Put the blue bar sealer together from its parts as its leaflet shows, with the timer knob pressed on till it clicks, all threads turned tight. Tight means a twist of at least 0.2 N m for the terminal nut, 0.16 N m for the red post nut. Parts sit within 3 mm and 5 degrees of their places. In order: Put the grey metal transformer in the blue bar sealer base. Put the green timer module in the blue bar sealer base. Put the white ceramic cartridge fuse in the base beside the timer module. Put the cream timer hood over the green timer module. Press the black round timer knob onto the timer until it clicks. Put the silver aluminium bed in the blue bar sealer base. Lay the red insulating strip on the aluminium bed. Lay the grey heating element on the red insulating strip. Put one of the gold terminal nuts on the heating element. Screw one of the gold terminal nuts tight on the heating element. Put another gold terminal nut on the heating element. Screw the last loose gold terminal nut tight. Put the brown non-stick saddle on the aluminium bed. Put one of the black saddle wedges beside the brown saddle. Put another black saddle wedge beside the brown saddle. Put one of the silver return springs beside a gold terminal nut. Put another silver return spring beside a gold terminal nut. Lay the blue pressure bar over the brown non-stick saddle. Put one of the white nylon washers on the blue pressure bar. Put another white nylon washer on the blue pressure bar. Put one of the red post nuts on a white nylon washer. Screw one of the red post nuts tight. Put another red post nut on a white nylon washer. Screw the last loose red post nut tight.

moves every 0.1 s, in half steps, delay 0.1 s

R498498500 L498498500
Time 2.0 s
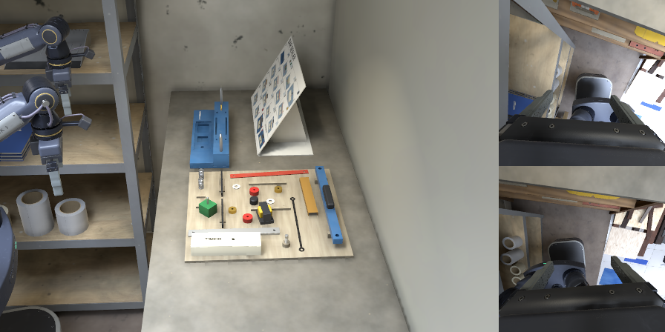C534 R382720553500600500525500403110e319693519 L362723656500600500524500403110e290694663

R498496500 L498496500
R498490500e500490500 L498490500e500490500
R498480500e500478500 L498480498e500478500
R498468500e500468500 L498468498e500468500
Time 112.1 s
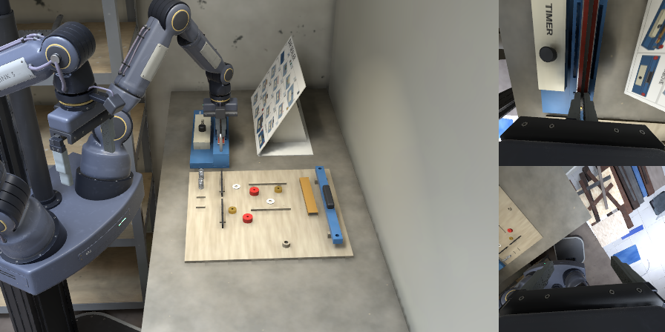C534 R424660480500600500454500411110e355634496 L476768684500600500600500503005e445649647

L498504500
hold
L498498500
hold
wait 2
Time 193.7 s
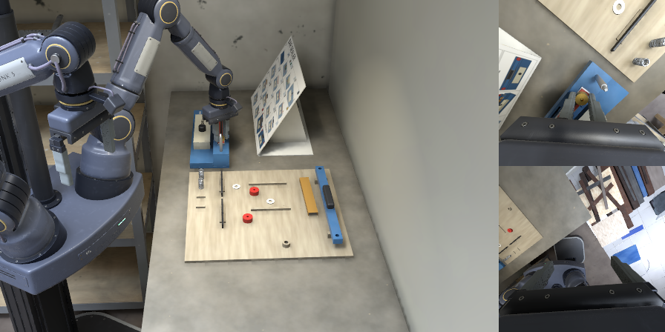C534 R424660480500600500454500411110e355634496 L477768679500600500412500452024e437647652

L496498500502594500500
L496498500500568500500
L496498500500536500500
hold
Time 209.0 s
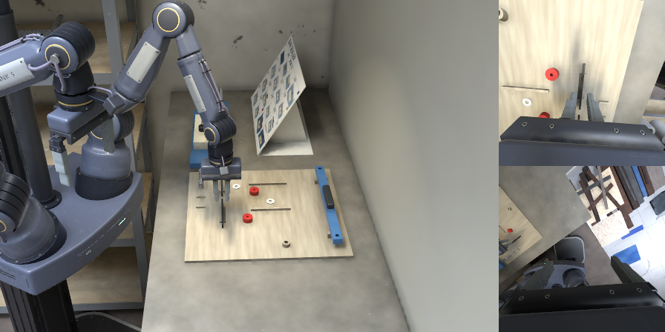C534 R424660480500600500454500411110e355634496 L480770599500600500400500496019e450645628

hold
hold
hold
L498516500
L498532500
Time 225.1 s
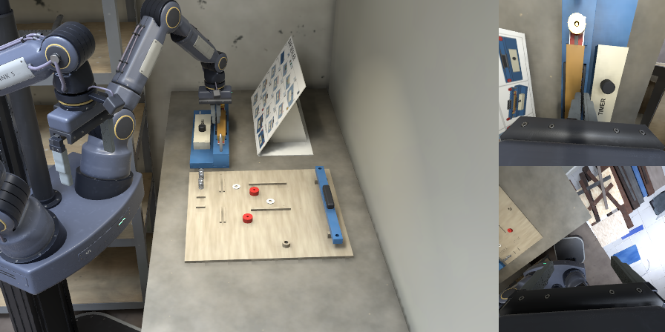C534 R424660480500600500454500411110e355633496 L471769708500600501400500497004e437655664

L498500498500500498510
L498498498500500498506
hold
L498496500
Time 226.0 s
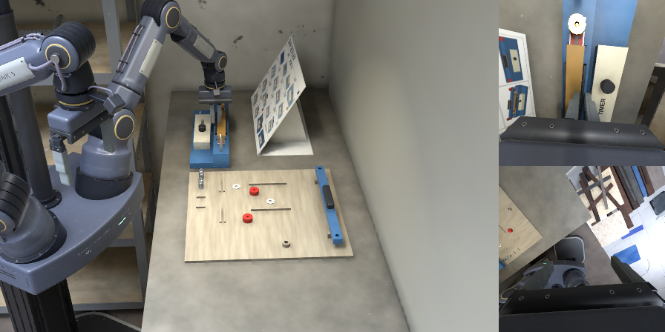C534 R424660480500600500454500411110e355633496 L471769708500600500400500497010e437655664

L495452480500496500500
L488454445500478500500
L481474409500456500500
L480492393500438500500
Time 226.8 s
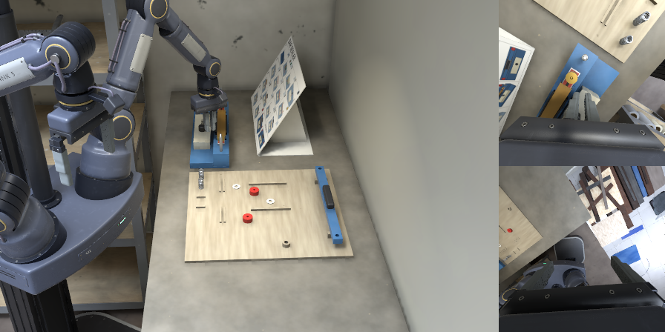C534 R424660480500600500454500411110e355633496 L467762680501600500416501446010e430642648

L478510389500426502500
L480512391498430500500
L480514395498436500500
L484522425498458500500
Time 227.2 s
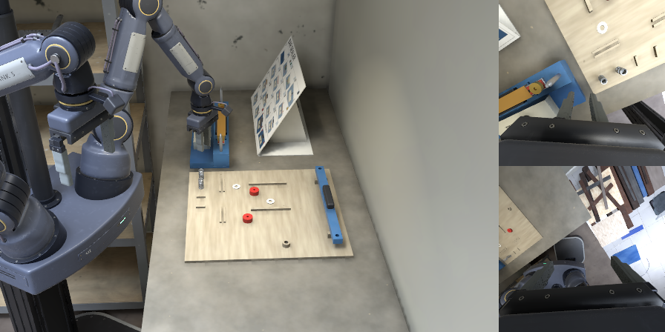C534 R424660480500600500454500411110e355633496 L463764657500600500455500411029e427638642

L491528459500480500500
L495520482
hold
hold
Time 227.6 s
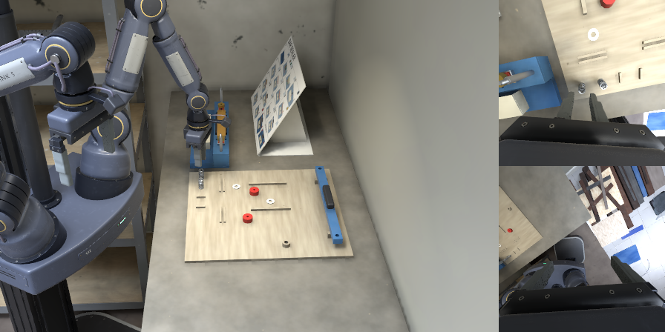C534 R424660480500600500454500411110e355633496 L461769645500600501474501404029e430639641

hold
hold
L498500502
hold
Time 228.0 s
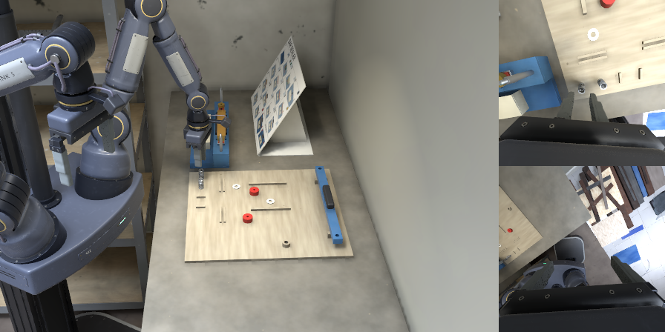C534 R424660480500600500454500411110e355633496 L461769645500600500474500403029e430639641

L500500502
hold
hold
hold
L496516500
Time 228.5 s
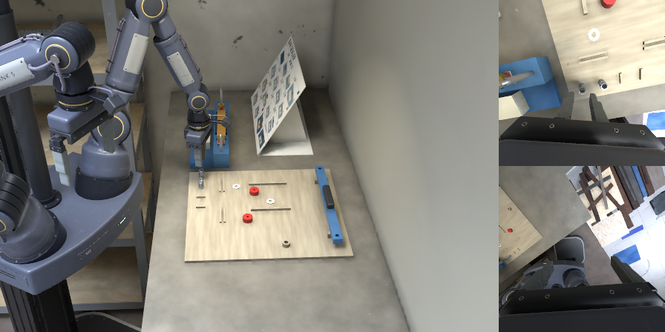C534 R424660480500600500454500411110e355633496 L462769646500600500474500404029e431639641

L496532500
L498538500
L498532500
L498528500
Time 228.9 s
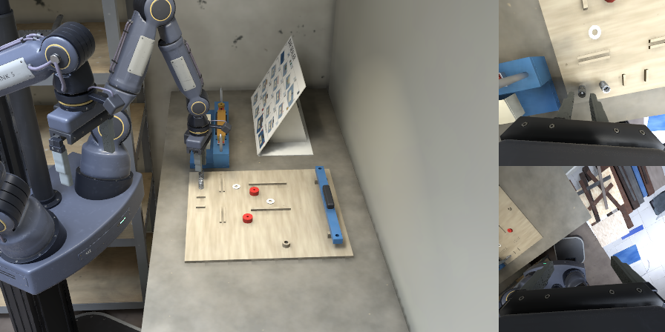C534 R424660480500600500454500411110e355633496 L461775646500600500474500404029e437642642

L498524500
L498514500
hold
hold
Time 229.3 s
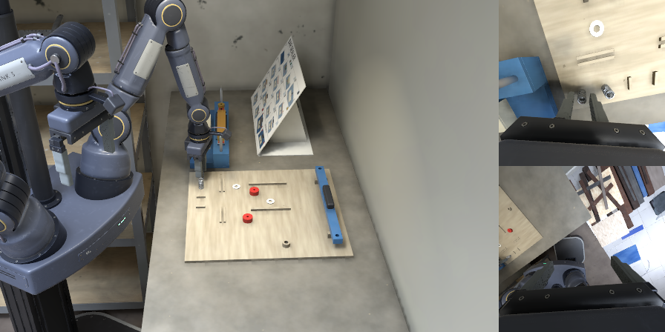C534 R424660480500600500454500411110e355633496 L461780646500600500474500404029e443645643

L498498500500500500480
hold
hold
L498500500
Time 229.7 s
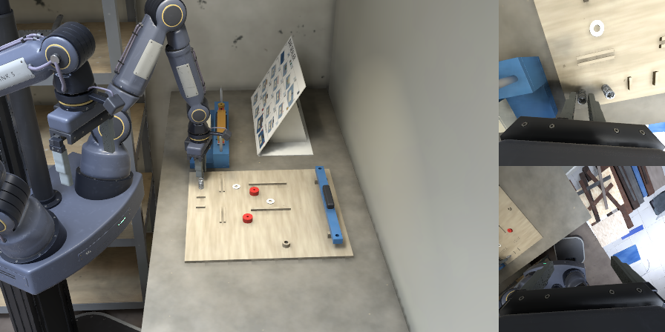C534 R424660480500600500454500411110e355633496 L461780646500600500474500404016e443645643

hold
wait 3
L498476502
L499450510
L503436538
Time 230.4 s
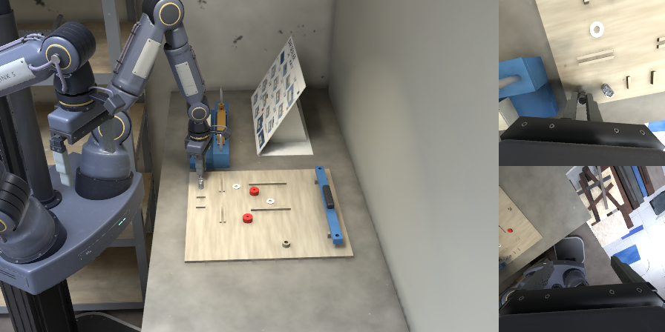C534 R425660480500600500454500411110e355633496 L462777646500600500474500404016e441644643

L507438572500498500500
L513448601
L517462615500496500500
L517470623500496500500
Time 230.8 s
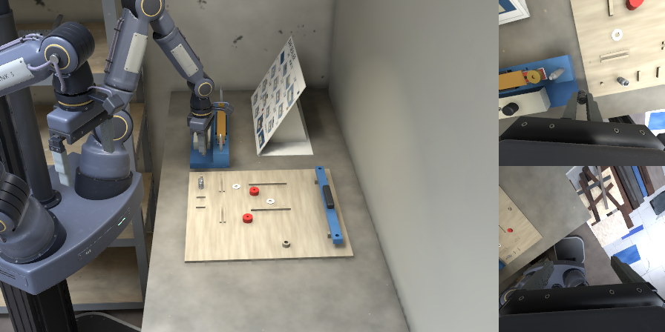C534 R424660480500600500454500411110e355633496 L463765662500600500475500403016e429639643

L515472627500496500500
L515472625
L515472623502498498500
L515470623502496498500
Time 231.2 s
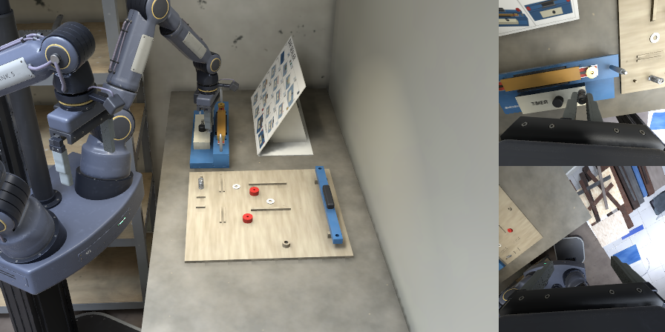C534 R424660480500600500454500411110e355633496 L467759689500600499477499403016e431642649

L515470625e519538547
L517470625500496500500
L515472623
L517470625502496500500
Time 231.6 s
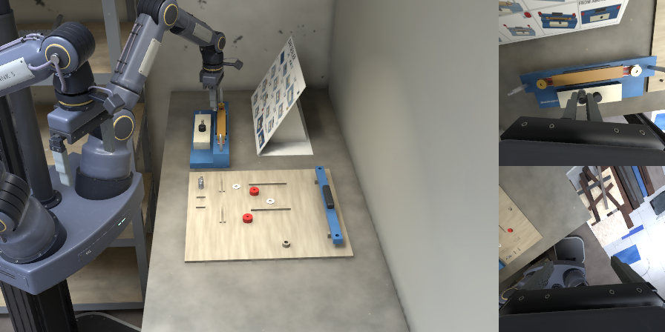C534 R424660480500600500454500411110e355634496 L470753716500600499480499402016e436650658

L517470621
L515472615502496500500
L514478603
L509496572
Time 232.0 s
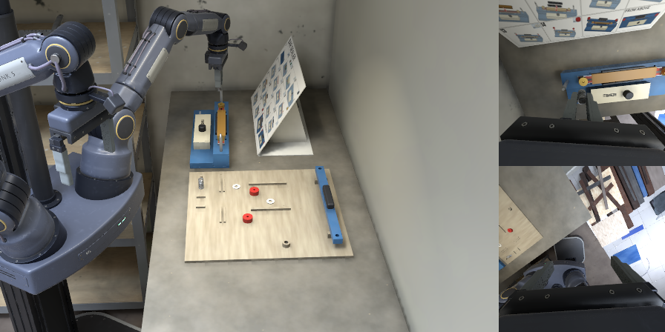C534 R424660480500600500454500411110e355634496 L473748741499600499483499402016e440666671

L505514540
L501512516
hold
L498498500
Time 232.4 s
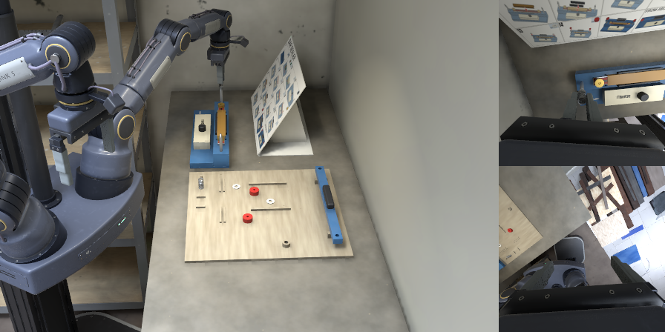C534 R424660480500600500454500411110e355634496 L475750749500600500483500402016e442678679

hold
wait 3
L498496498
hold
hold
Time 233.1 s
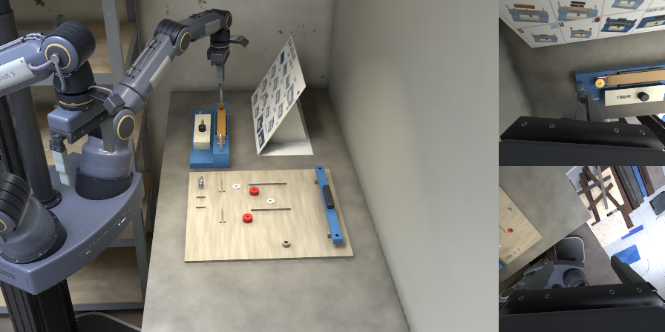C534 R424660480500600500454500411110e355634496 L475749749500600500483500401016e442678679

hold
L498500498
L496504498
L496508498500498498500
L496508498
L498506498
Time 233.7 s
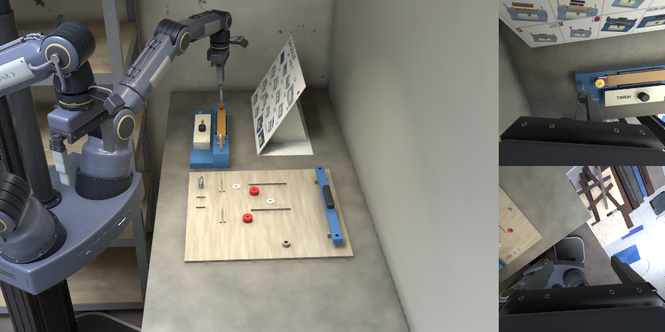C534 R424660480500600500454500411110e355634496 L474751748500600500483500401016e442678679

L498506498
L498508498
L498508500
L498508500
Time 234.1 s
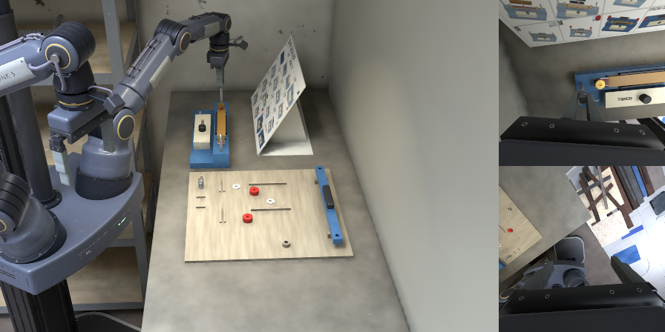C534 R424660480500600500454500411110e355634496 L474753748500600500484500401016e442678679

L498506500
L498506498
hold
hold
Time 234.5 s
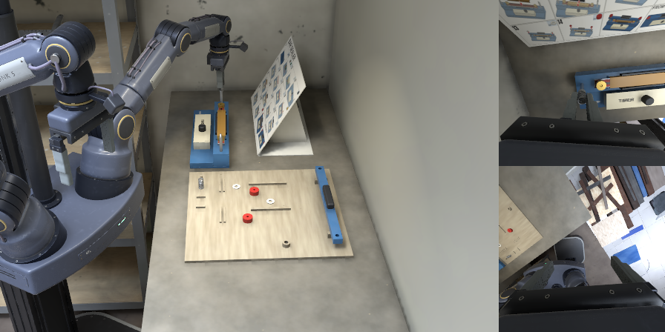C534 R424660480500600500454500411110e355634496 L474754749500600500484500401016e442679679

hold
L498514498
L498530498
L498542498
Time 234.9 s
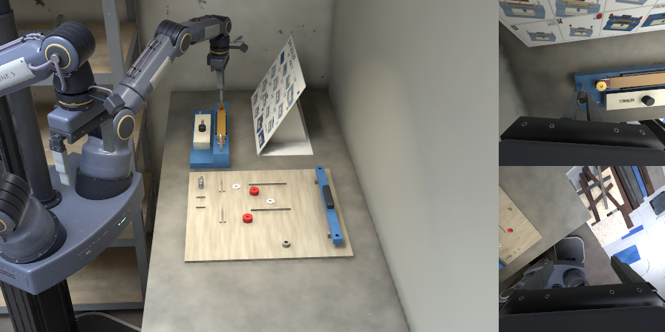C534 R424660480500600500454500411110e355634496 L474756749500600500484500401016e442679679

L498542500
L498538500
L498532498
L498518498
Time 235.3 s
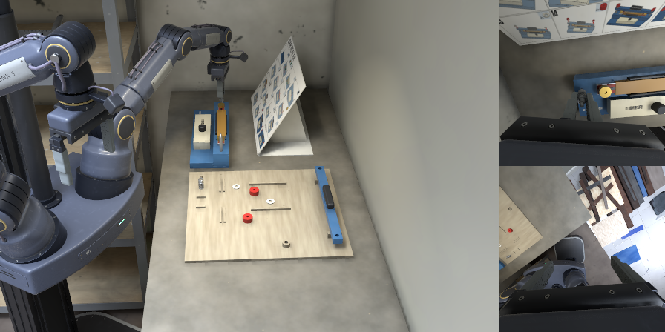C534 R424660480500600500454500411110e355634496 L474765749500600500484500401016e443683681

L498506498502500500510
L498500500500500500508
hold
hold
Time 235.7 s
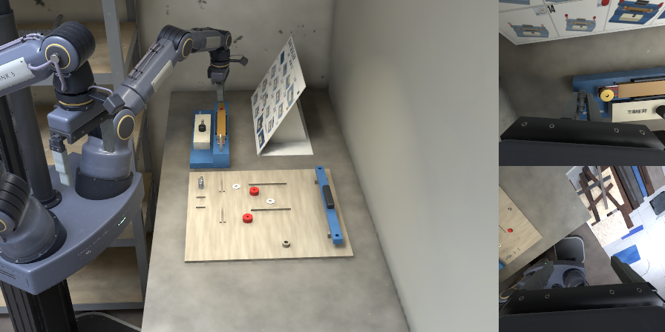C534 R424660480500600500454500411110e355634496 L474767748500600500484500401016e443684681

hold
hold
L498496498
hold
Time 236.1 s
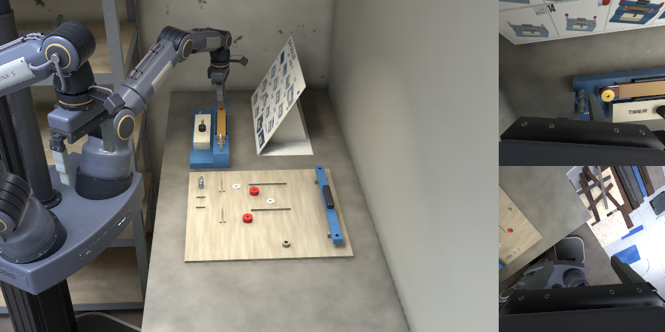C534 R424660481500600500454500411110e355634496 L474768749500600500484500401024e443684681

hold
hold
L498474498
L498448498
L497426492
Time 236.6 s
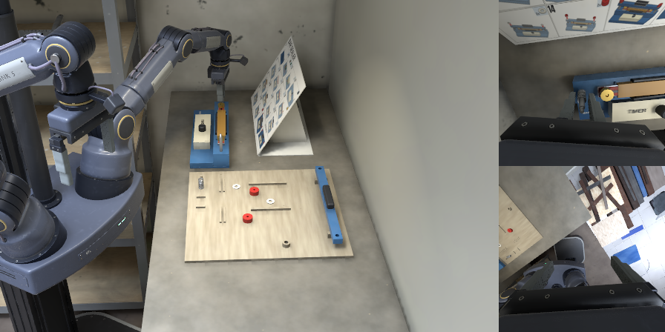C534 R424660481500600500454500411110e355634496 L474766748500600499484500401024e443683681

L495418482500506500500
L492442469500526500500
L491474461500550500500
L491502461500562500500
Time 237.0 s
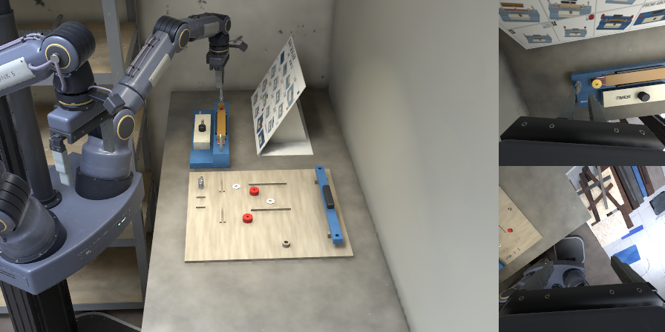C534 R424660480500600500454500411110e355634496 L474752745500600500476500403024e441673677

L491516465500568500476
L492524467500568500500
L492526469500570500500
L492526469500570500500
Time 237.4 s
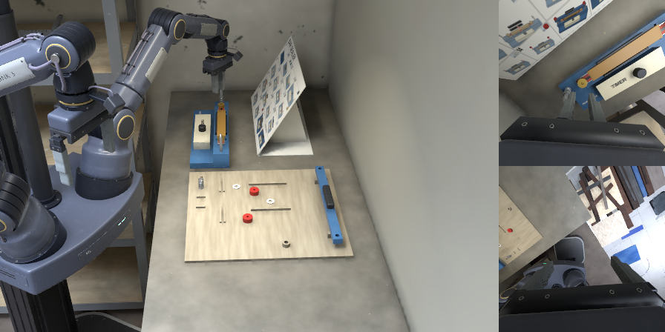C534 R424660481500600500454500411110e355634496 L473755738500600500434500425024e439667673

L492526471500568500500
L492526471500568500500
L492528471500568500500
L492530475500554500500
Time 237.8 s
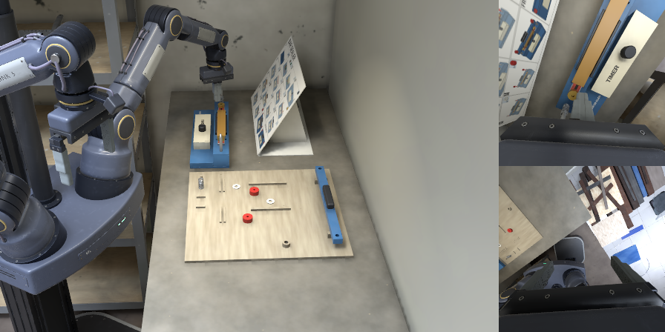C534 R424660480500600500454500411110e355634496 L471761731500600500405500468000e436664673

L494532478500538498500
L495520488500518498500
L498506496500506500500
hold
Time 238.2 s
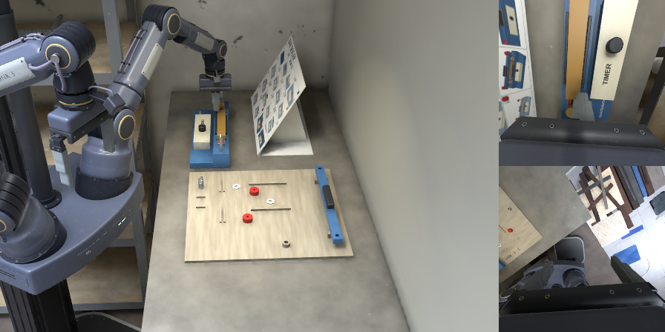C534 R424660480500600500454500411110e355634496 L471767727500600500400500497000e435664673

hold
hold
L498500498
L498504498
L498506498
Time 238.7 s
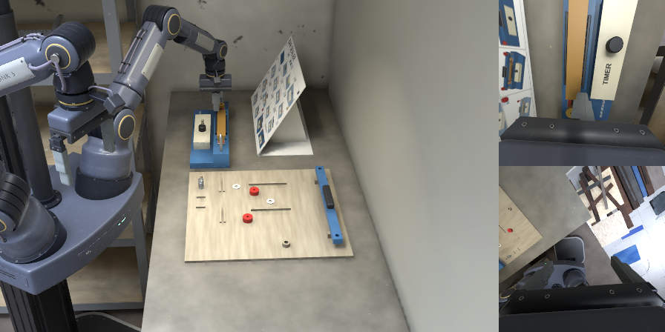C534 R424660480500600500454500411110e355634496 L471767727500600500400500497000e435664673

L498506498
L498502494
L497498492
L497496492
